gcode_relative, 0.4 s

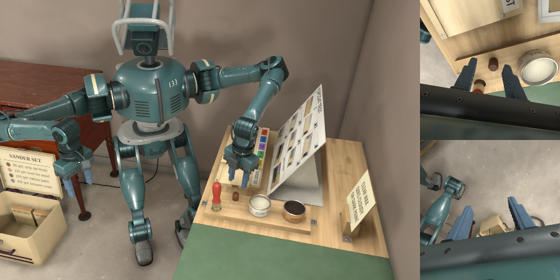R 369 -322 113, -1 -1 -100, 62 -79 0, 60. L 489 172 84, -2 -6 -100, 90 44 -4, 44. Base. Camera 1275 -233 845, -77 30 -56, 36 93 1

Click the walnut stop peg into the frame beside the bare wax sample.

T2 G91 G1 X12.6 Y-6.3 Z-2.7 A2.7 B-0.8 C4.1 S44.3
